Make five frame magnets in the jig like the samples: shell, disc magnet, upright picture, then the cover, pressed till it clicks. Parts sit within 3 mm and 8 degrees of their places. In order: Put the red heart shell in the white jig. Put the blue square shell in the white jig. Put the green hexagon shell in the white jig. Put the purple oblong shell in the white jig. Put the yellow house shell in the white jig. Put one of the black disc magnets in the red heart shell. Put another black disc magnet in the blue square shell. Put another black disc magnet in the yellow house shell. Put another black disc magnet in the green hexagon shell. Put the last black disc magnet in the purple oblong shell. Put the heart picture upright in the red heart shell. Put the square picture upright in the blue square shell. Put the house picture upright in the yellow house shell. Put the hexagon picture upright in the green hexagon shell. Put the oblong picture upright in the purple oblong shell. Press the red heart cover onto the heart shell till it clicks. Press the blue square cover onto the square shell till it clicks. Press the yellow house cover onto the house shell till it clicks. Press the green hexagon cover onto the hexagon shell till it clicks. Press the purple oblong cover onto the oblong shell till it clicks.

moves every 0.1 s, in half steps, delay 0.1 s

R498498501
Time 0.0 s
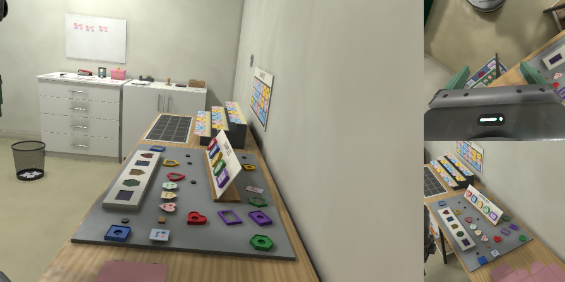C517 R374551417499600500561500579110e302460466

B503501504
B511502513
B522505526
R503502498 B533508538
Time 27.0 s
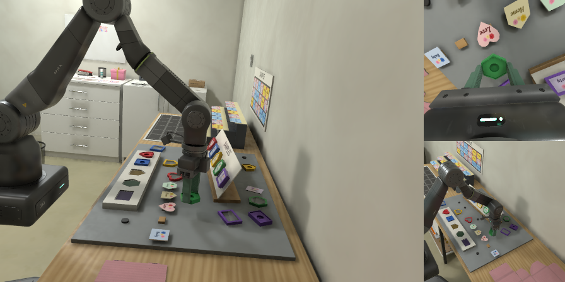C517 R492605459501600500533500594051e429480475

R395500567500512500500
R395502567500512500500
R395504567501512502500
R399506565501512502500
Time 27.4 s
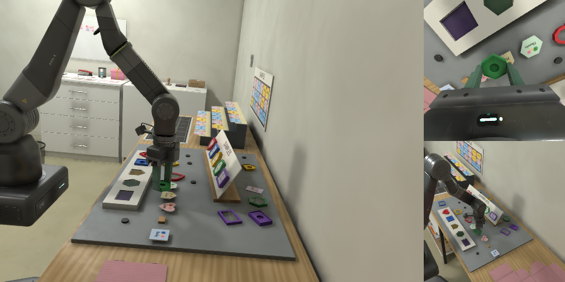C517 R470605473501600500542500591051e416471483

R407508559501510502500
R419508549501508502500
R446508534501506502500
R469510519500504500500
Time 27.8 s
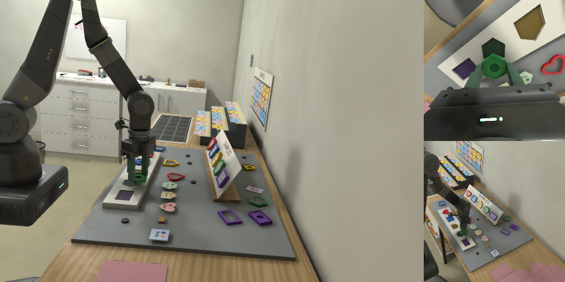C517 R450607486500600500548500588051e406467489

R488506507
R496502501
hold
hold
hold
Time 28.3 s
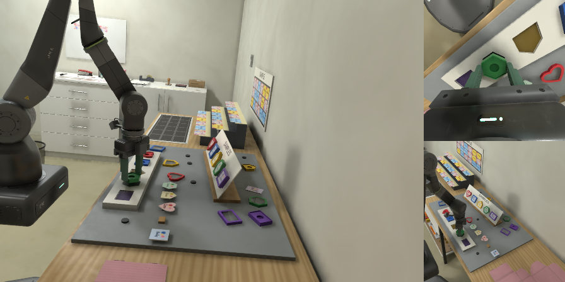C517 R446608489500600500550500587051e405467491

hold
R499500498
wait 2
R500500500
hold
R500502500
R499510498
R499518498
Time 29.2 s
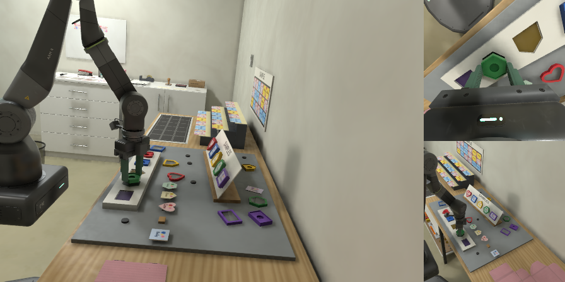C517 R447608489500600500550500587051e405467491

R499518498
R499512498502500499510
R499506498500500500509
hold
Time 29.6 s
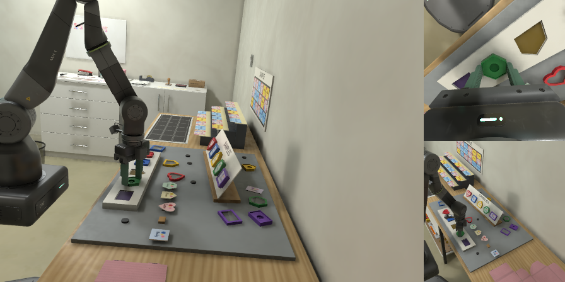C517 R446612488500600500550500587051e409469492

hold
hold
hold
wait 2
R500484500
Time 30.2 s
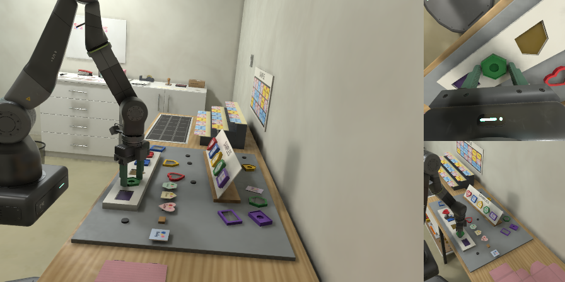C517 R447612488500600500550500587060e409469492

R505472496502498499516
R530470477502490499500
R563474454500480500500
R591480438498472501500
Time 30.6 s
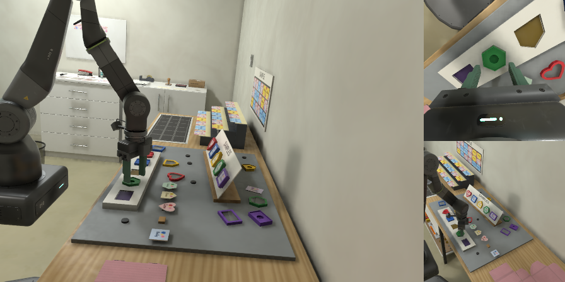C517 R451607485501600500545499589062e406467490

R603484431500468500500
R609490432500468500500
R613492436499466498500
R617494443499464498500
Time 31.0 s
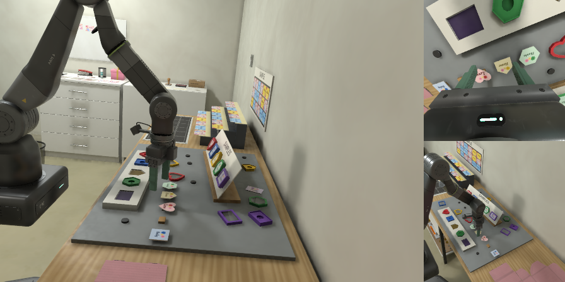C517 R474604471500600501524499597076e416472482

R619496449499464498500
R621500458499466498500
R623504466499466498500
R625508472499466498500
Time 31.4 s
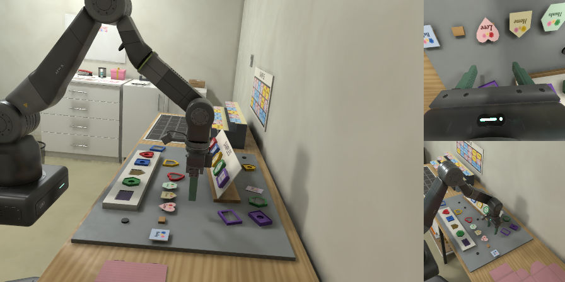C517 R500604461500600500498500600076e431482477

R627510478499466498500
R629512487499466498500
R625514492500468497500
R613516496500470497500
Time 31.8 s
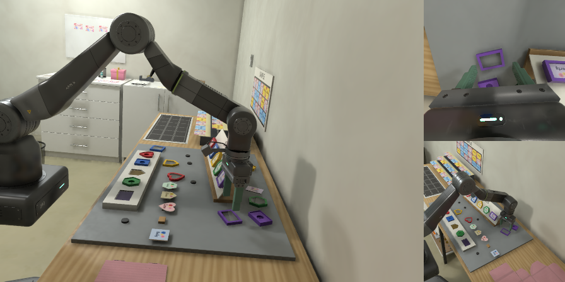C517 R527607457499600500472500596076e447498474

R594516498500474497500
R566514500499482498500
R538512501499492498500
R517504502
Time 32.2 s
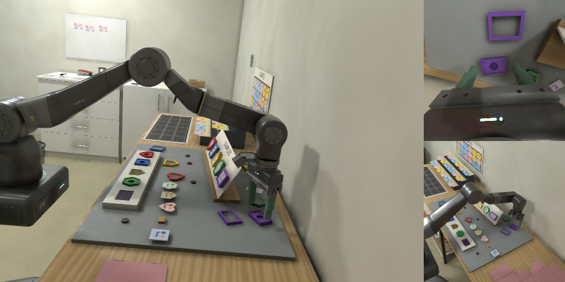C517 R545610456500600500457500590076e459518474

R503500500502498499500
hold
hold
hold
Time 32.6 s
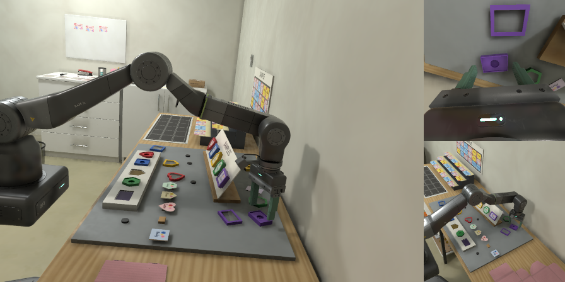C517 R547611456500600500456500590076e461521474

R498498501
hold
R497496502
hold
R498498501
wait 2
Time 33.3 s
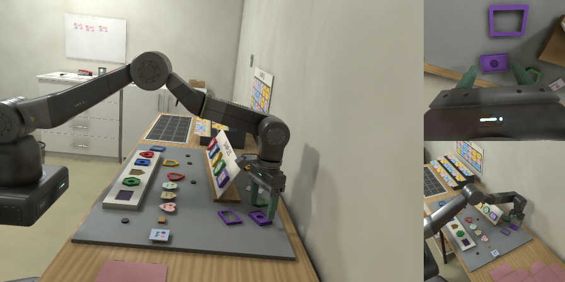C517 R546611456500600500456500590076e461521474

R497512500
R497526500
R498526501
R498516501
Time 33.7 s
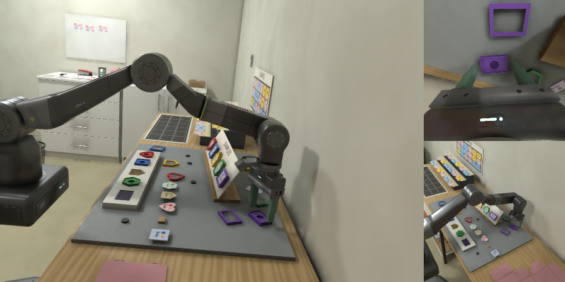C517 R546614456500600500456500590076e461522474

R498506501
hold
hold
R497498500500500500481
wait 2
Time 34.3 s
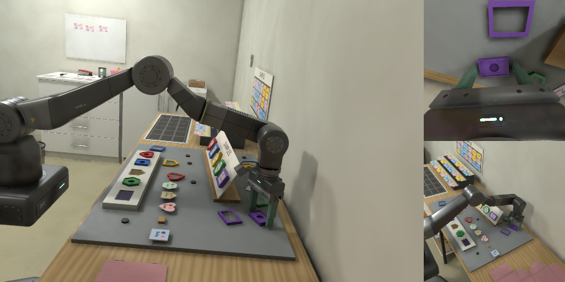C517 R546616456500600500456500590076e462523474

hold
hold
hold
R498498501499500498495
hold
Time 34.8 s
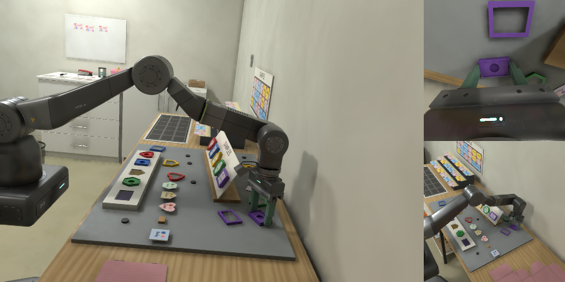C517 R546616456500600500456499590061e462523474

R498498501500500500500
hold
hold
R494484499
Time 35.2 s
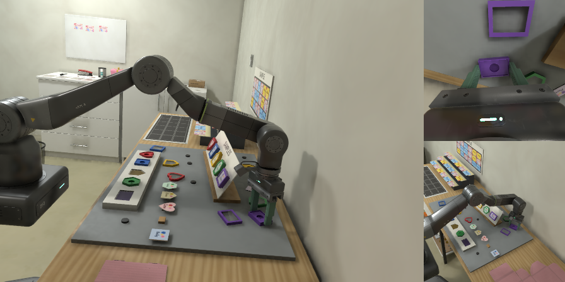C517 R546616457500600500456500590061e462523474

R487472500500502500500
R460464503500506500500
R426466509500510500500
R400462511500512500500
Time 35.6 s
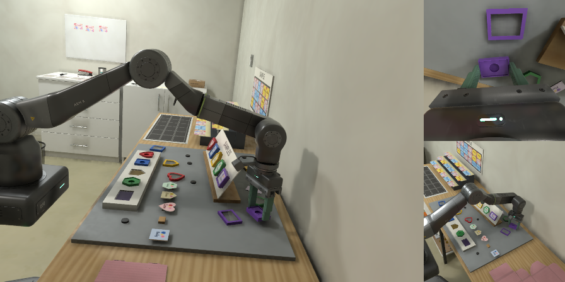C517 R543612457500600500458500591061e459517474

R386466512500514500500
R380476511500516500500
R376488512500516503500
R376494512500516503500
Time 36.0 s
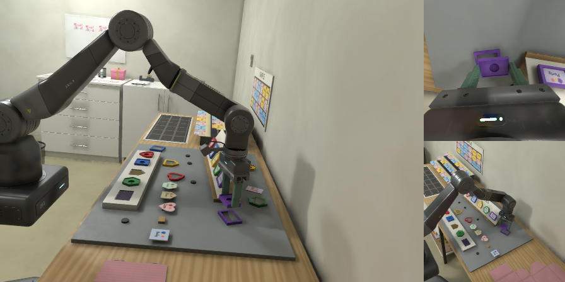C517 R520605459501600500467500595061e444494475

R377496514501516502500
R377498514501516502500
R376498512501516502500
R376500512498516501500
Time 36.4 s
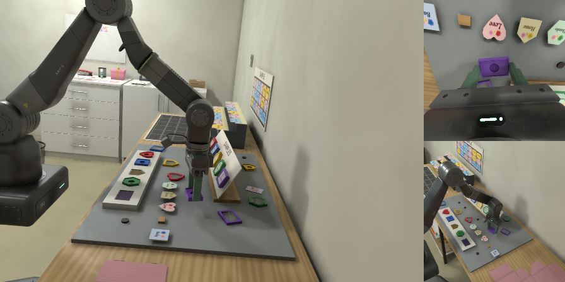C517 R494605462501600500479500598061e429480477

R376500512498516501500
R379504512501516502500
R380506511501514502500
R392508510500514500500
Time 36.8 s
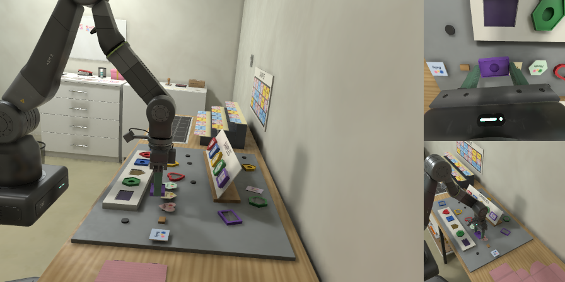C517 R468605464500600500491500600061e415471478

R406508509500512500500
R435510507501508502500
R462510504501504502500
R486508501
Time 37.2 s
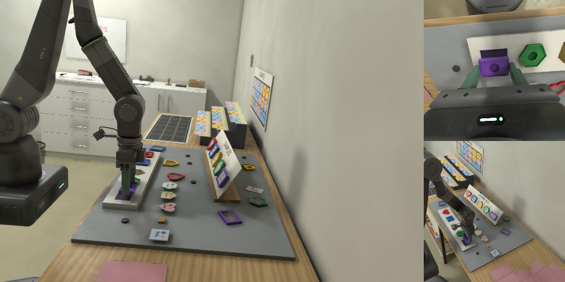C517 R448607466501600500499500600061e407467479

R496502501
hold
hold
hold
hold
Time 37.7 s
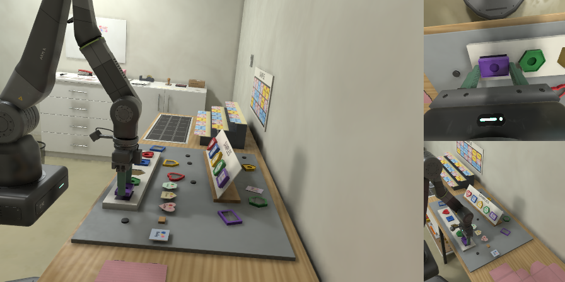C517 R446608467500600501500499600061e407467479

R499500498
hold
hold
R500500500
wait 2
R497510500
R497520500
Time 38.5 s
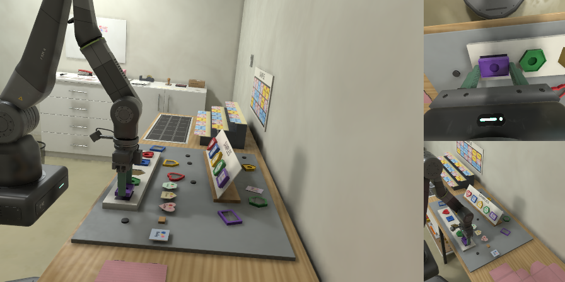C517 R447608466500600501500499600061e407467479

R499520498
R500512500499502498510
R497506500500502500509
R498502501500500500500
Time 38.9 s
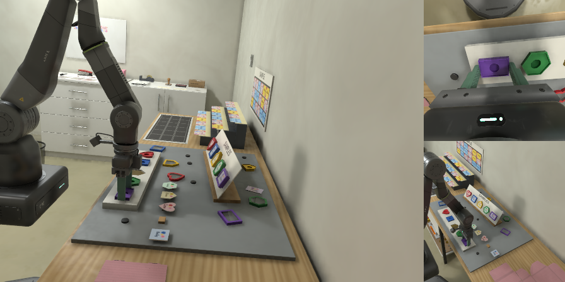C517 R446612466500600500500500600061e411469480

R500500500
hold
hold
hold
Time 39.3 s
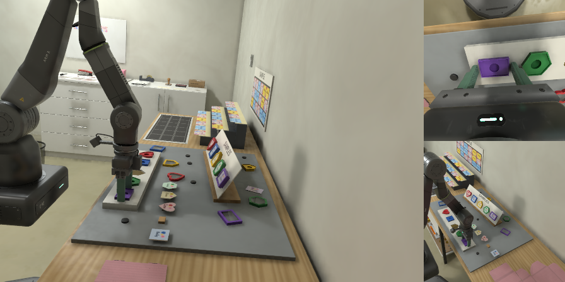C517 R446612466500600500500500600070e412469480

hold
R497484500
R497470500
R497464500
R500466500
R500480500
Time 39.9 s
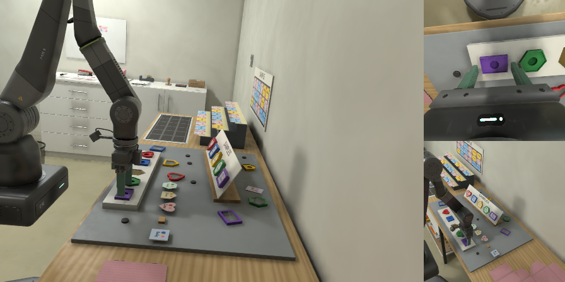C517 R446607466500600500500500600070e406466479

hold
hold
B500501500
R497498500 B500507500
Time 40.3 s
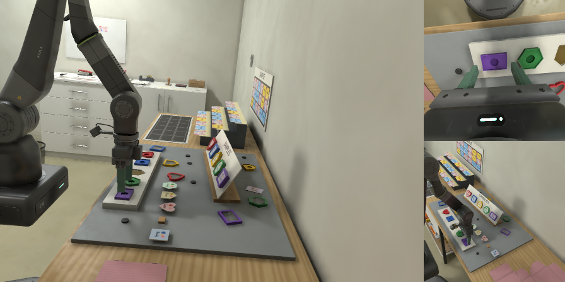C517 R446605466500600500500500600070e403465479

B501519500
B502533499
B502545499
B502554499
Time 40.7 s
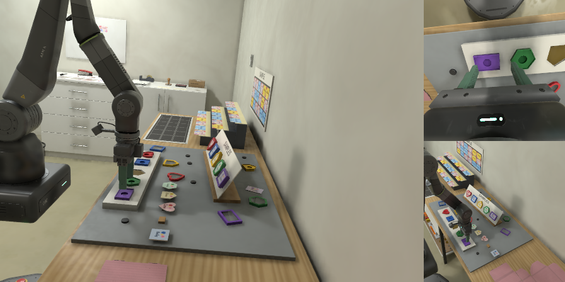C517 R447605473500600501500499600070e404465486

B503560500
B503563499
B503563499
B503559499
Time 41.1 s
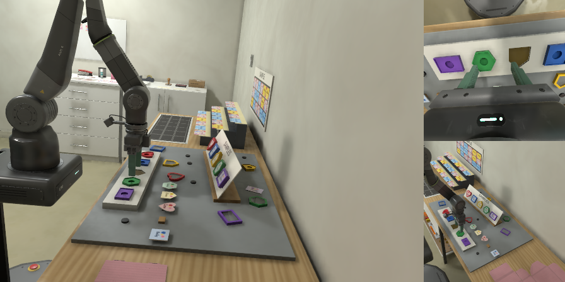C517 R448605498500600500501500600070e405465511

B503553500
B502544500
B502533500
B501520499
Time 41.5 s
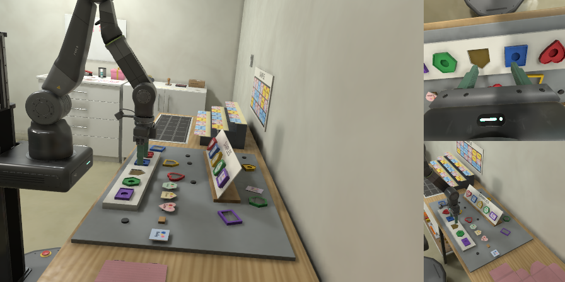C517 R449605522500600500501500600070e406465534

hold
hold
hold
hold
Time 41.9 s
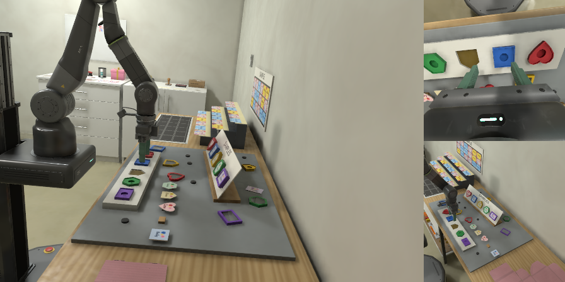C517 R449605526500600500501500600070e406465539

hold
hold
hold
R511494504500498500494
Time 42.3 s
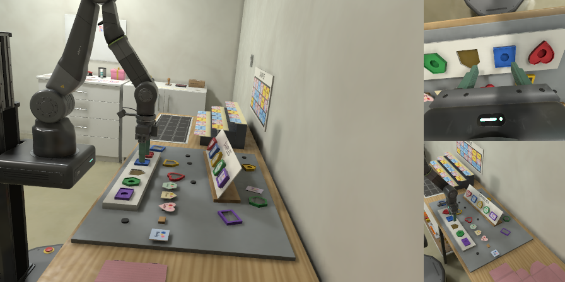C517 R449605526500600500501500600070e406465539

R529490508
R555480516500496500500
R578472523500494500500
R599466530500492500500
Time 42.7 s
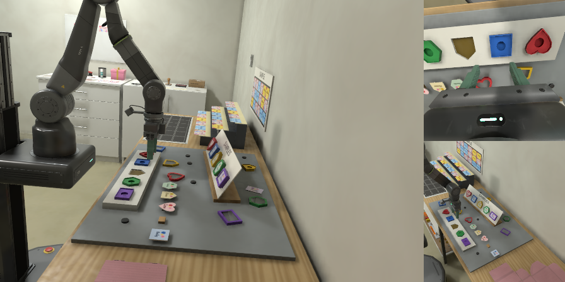C517 R458602528500600500499500600064e407466540

R610462534500492500500
R614458534500490500500
R614458534500490500500
R614460534502490499500
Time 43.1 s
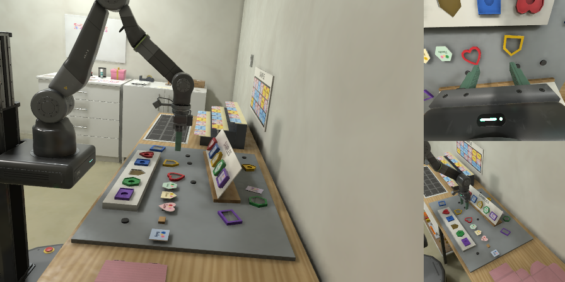C517 R481593536499600500492500600064e415469542

R615460535500490497500
R615460535500490497500
R615462535500492500500
R617472534500492500500
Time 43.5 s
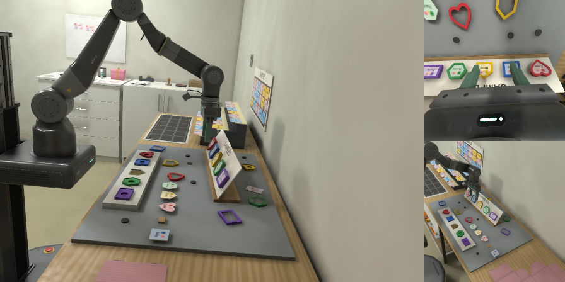C517 R506585543500600500485500599064e426476546

R620486534500490497500
R614512534500490497500
R604540531502492499500
R588574526502494499500
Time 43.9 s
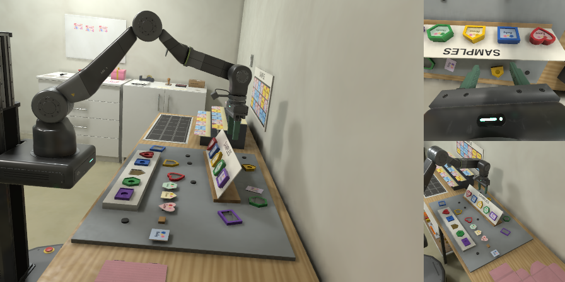C517 R531585550500600500478500598064e442491550

R571594521500494497500
R556594517
R545582513500496497500
R532560508
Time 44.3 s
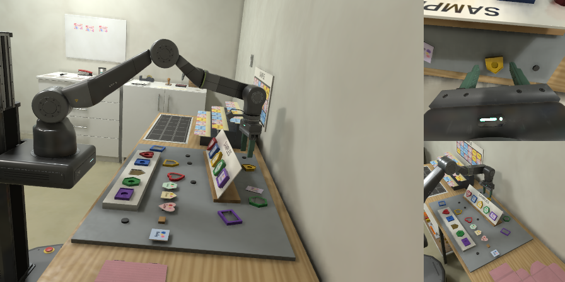C517 R546604555500600500475500597064e457512554

R516536505500498500500
R506514501
hold
hold
